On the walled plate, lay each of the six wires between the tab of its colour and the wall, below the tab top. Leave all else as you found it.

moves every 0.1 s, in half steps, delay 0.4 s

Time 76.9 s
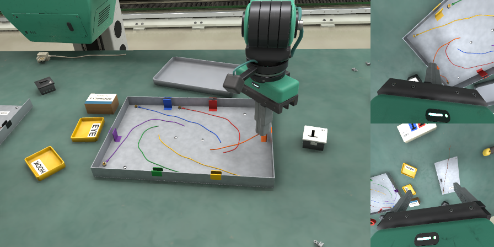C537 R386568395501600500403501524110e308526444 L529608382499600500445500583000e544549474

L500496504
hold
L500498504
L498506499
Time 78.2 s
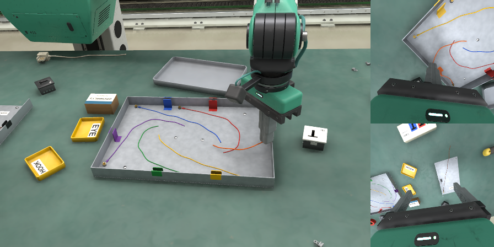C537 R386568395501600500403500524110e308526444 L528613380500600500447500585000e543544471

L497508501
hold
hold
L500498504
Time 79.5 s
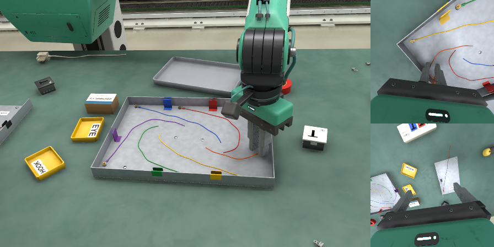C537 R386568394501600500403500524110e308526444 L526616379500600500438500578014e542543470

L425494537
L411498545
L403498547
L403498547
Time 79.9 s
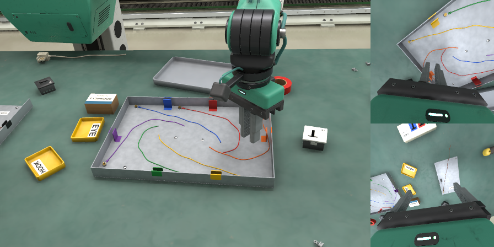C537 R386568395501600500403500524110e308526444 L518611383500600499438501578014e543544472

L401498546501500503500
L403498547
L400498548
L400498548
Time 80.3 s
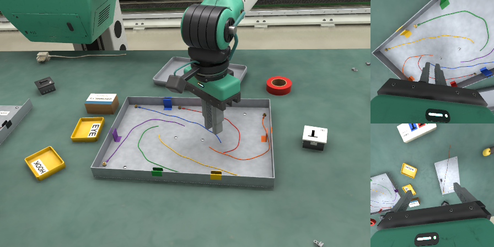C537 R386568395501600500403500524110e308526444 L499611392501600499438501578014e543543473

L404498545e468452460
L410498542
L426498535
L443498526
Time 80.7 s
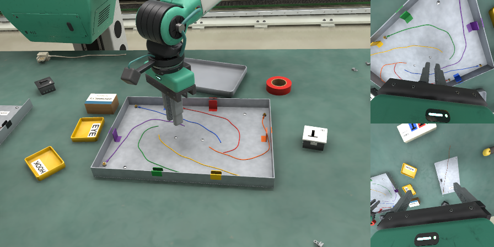C537 R386568395501600500403500524110e309526444 L479611401501600500438501578014e539533468

L462498517
L478498510
hold
hold
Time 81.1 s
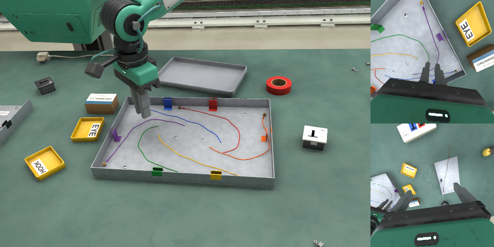C537 R386568395501600500403500524110e309526444 L463611408501600500438501578014e533525461

hold
hold
hold
L499498502
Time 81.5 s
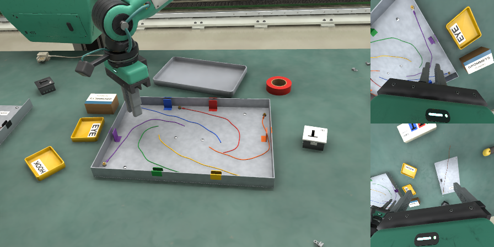C537 R386568395501600500403500524110e309526444 L461611409500600500438500578014e531523460

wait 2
L498514499
L498530496500498500500
L498536496
L498532499500498500500
L499524502
L498514503
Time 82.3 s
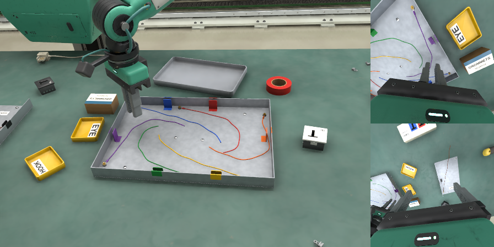C537 R386568395501600500403500524110e309526444 L461613409500600500438500578014e530524458

L500508504
hold
L501504503500500500486
hold
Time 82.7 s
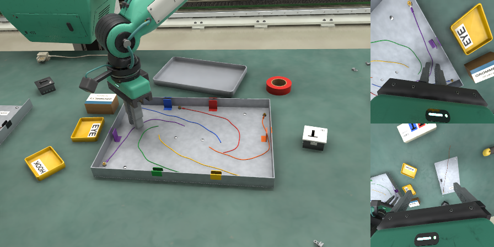C537 R386568394501600500403500524110e309526444 L461619408500600500437500577014e529524456

hold
L499504502
hold
hold
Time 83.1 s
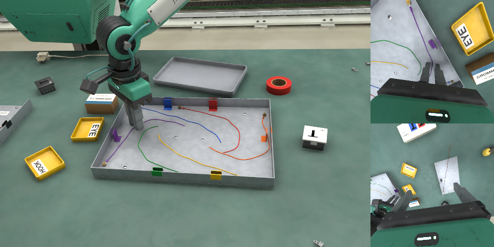C537 R386568395501600500403501524110e309526444 L460620408500600500437500577000e529524456

L498488499500502500500
L497470498500506500500
L488456497500510500500
L476450497499512502500
L468456495498514499500
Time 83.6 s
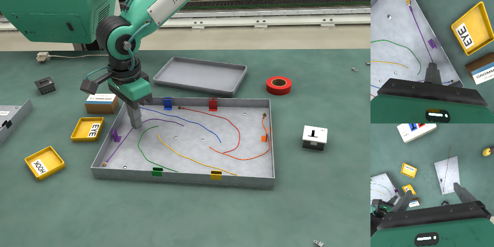C537 R386568395501600500403500524110e309526444 L460619408500600500437500578000e529524456

L465466496498514499500
L463478497500512500500
L466488499500512500500
L474494501500508500500
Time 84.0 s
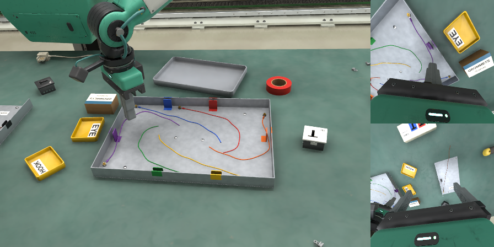C537 R386567395501600500403500524110e309526444 L457610407500600500444500583000e527520456

L483498501
hold
L498498503
hold
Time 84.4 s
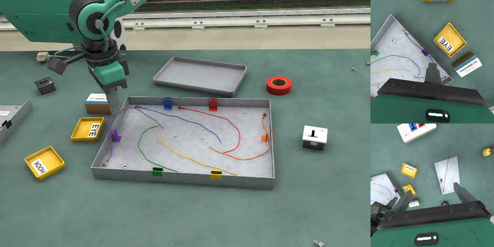C537 R386568394501600500403500524110e309526444 L450607406500600500451500587000e522515451

hold
L499506506
L501516510
L506520513500502500500
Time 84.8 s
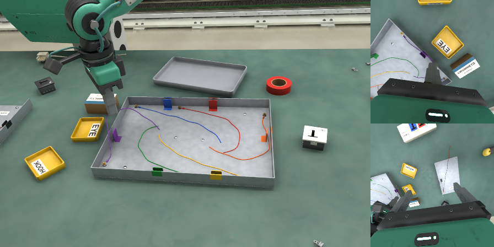C537 R386568395501600500403500524110e309526444 L449608406500600500451500587000e521515451

L512518512
L521514508
L526512504500498500500
L522518506500492500500
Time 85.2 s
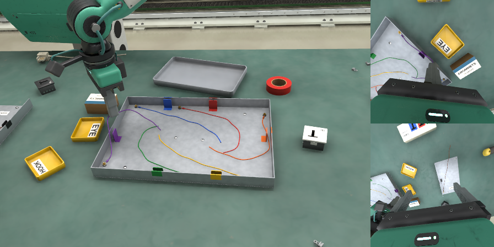C537 R386568395501600500403501524110e309526444 L450610407500600500451500587000e522516451

L515526506500486500500
L509528505500484500500
L502522504500486500514
L501510503500490500500
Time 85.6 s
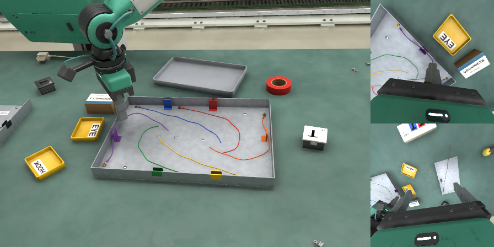C537 R386568395501600500403500524110e309526444 L454614408500600500449500586000e525520453

hold
hold
hold
hold
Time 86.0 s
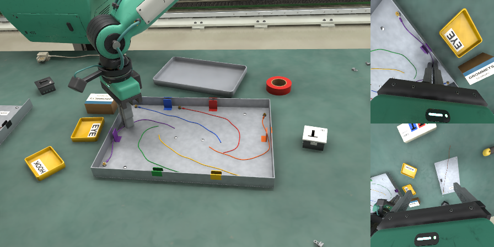C537 R386568394501600500403501524110e309526444 L456619408500600500441499581014e525521452

L498482503
L499466502
L500456500498492499500
L502458497498482499500
L502472492500472500500
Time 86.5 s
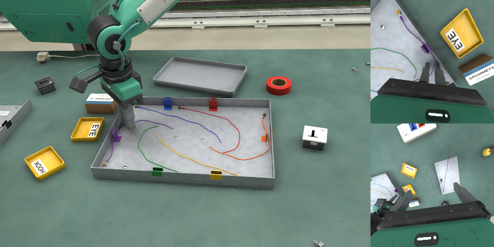C537 R386568395501600500403500524110e309526444 L456619408500600500441499581014e526521453

L505486487500466500500e497496498
L509496480500464500500e495500492
L511498477500464500500e492498490
L510498476500462500500e490496489
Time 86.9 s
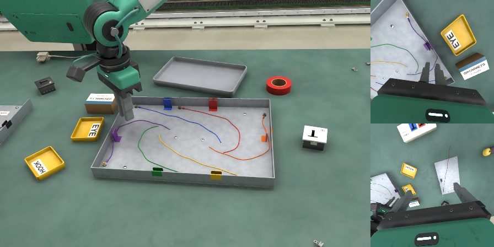C537 R386568395501600500403501524110e309526444 L456611408500600499434500575014e527519456

L510498476500462500500
L510498476500462500500
L513498475500464500500
L511496474500464500500
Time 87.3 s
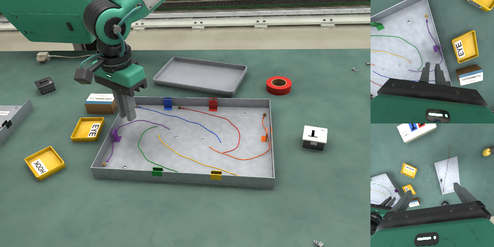C537 R386568394501600500403500524110e309526444 L458610403500600500417500555014e526518455

L511496474498462499500
L510498476498462499500
L510498476500464500500
L510498476500464500500
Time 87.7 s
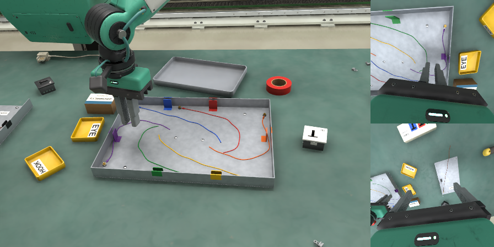C537 R386568395501600500403500524110e309526444 L461610397500600500405499530014e524517453

L513498475500464500500
L513496475498462499500
L510496476498462499500
L509498477500462500500
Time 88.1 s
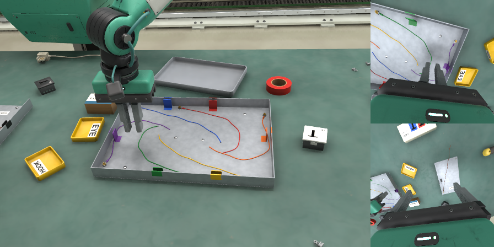C537 R386568395501600500403500524110e309526444 L463610391500600500400500503014e522516451

L510498478500464500500
L508498482500468500500
L506496485498472499500
L502498492497482501500
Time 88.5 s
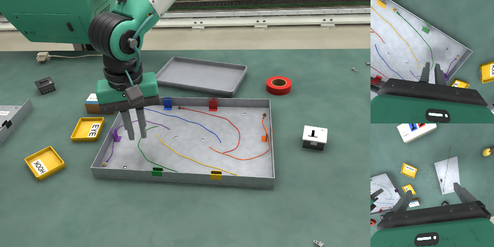C537 R386568395501600500403500524110e309526444 L466610386500600500403500476014e519514449

L501496498499490502500
L499496502500496500500
L499498502
hold
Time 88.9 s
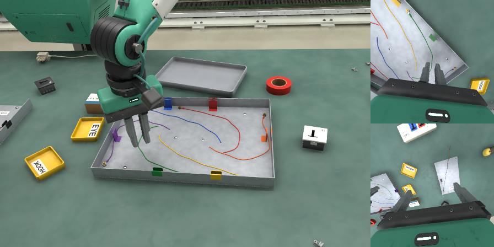C537 R386568394501600500403500524110e309526444 L468610382500600500411500454014e517513448

hold
L498514503
L500530504
L500538504
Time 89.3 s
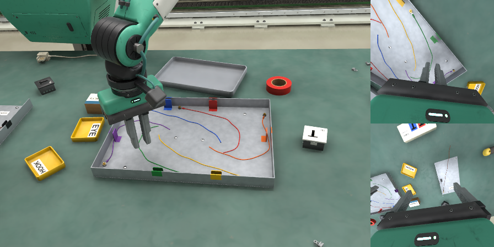C537 R386568395501600500403500524110e309526444 L468610381500600500412500452014e517513448

L499534502
L499526502
L498516503
L498506503
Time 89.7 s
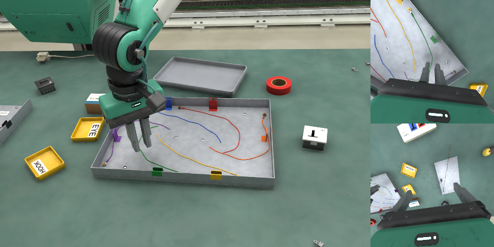C537 R386568395501600500403500524110e309526444 L468615381500600500412500452014e517515446

L498502503
hold
L498504503500500500486
hold
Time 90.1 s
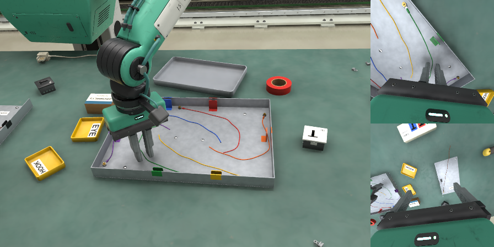C537 R386568395501600500403500524110e309526444 L468620381500600500412500452014e516516444

hold
hold
hold
hold
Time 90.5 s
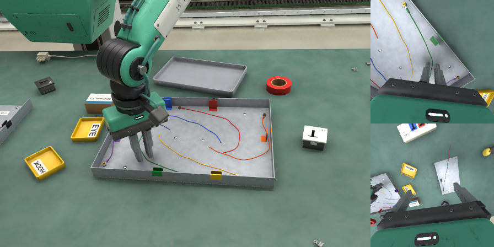C537 R386567395501600500403501524110e309526444 L468620381500600500412500452000e516516444

L500486500
L502470497500502500500
L501454487500506500500
L501448479500506500500
L499454467500506500500
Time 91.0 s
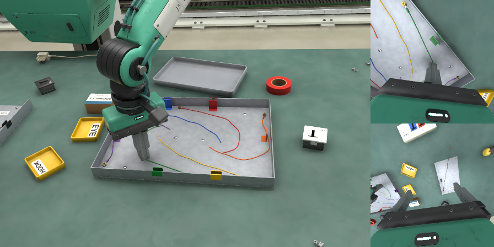C537 R386568395501600500403500524110e309526444 L468620381500600500412500452000e516516445

L497466461500506500500
L497478459500506500500
L497488461498506499500
L497494473
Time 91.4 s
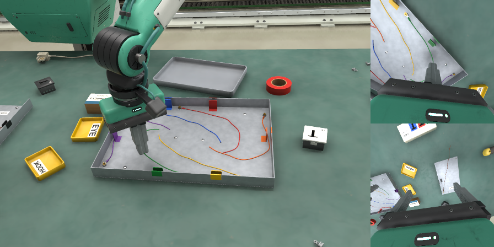C537 R386567395501600500403500524110e309526444 L468611378500600500411500455000e516514445

L500496484
hold
hold
hold
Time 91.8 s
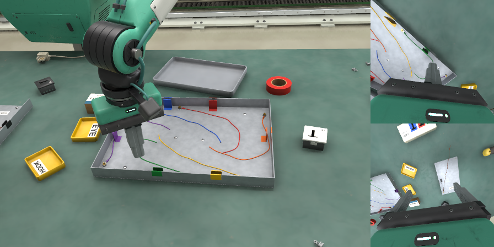C537 R386568394501600500403500524110e309526444 L468607369500600500409500459000e512514441

L495506501
L491514504
L490518508
L492518514
L493516519
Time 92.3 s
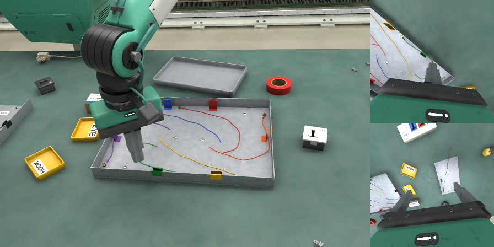C537 R386568395501600500403500524110e309526444 L468607367500600500409500459000e511515440

L496512523
L497518521500494500500
L495528516500488500500
L496528511500484500500
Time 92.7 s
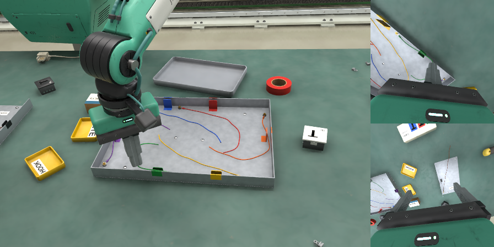C537 R386568394501600500403500524110e309526444 L466612369500600500409500459000e511515440

L496520507500484500514
L497510505499490502500
hold
hold
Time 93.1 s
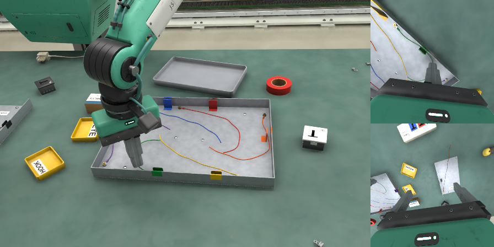C537 R386568395501600500403500524110e309526444 L466617372500600500411500454000e511516439

hold
L499496502
hold
hold
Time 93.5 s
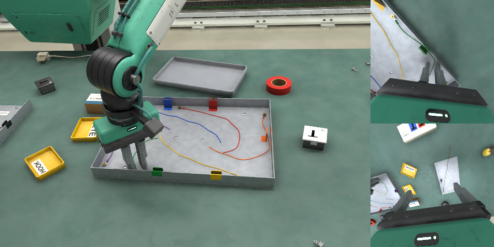C537 R386568395501600500403500524110e309526444 L465619373500600500414499449014e511517439

hold
L499482502
L501464503500498500500
L507456504500494500500
L515460506501488498500
L528472507501482498500
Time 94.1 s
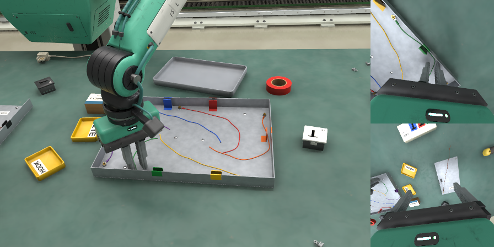C537 R386568394501600500403500524110e309526444 L466618373500600500414499449014e511516439

L542486508500478500500
L558494511500476500500
L572496512500476500500
L573496513500474500500
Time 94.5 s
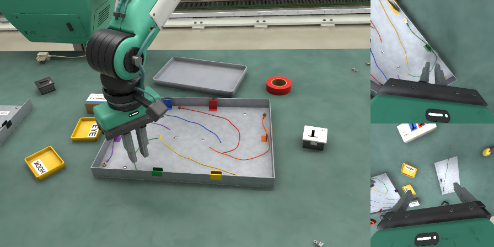C537 R386568395501600500403501524110e309526444 L469610373500600500419500442014e514514444

L569498513498474499500
L556498512499478497500
L542498511501482498500
L526496506501488498500
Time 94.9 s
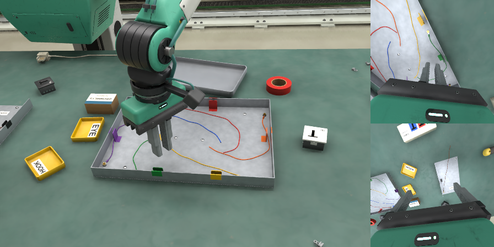C537 R386568395501600500403500524110e309526444 L483610375499600500430499428014e522516451

L514496504500494500500
hold
hold
hold
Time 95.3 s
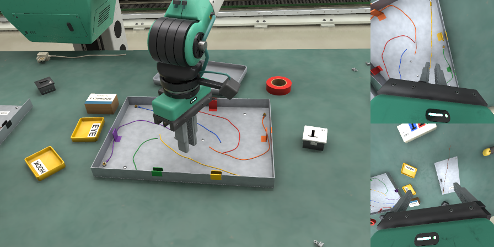C537 R386568395501600500403501524110e308526444 L492610377500600500441500420014e526518456

L498514503
L498530503
L498538503
L498536503
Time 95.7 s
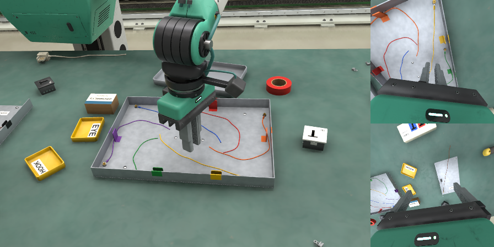C537 R386568395501600500403500524110e309526444 L493610377500600500441500419014e526518456

L498526503
L500514504
L499506502
hold
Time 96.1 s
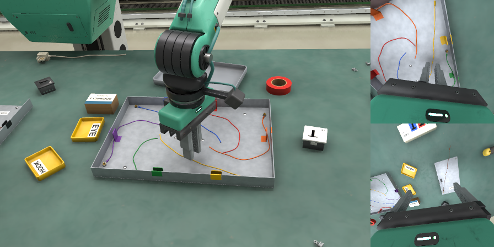C537 R386568394501600500403500524110e309526444 L493618377500600500441500419014e526520454

L499500502
hold
L499500502500498500486
hold
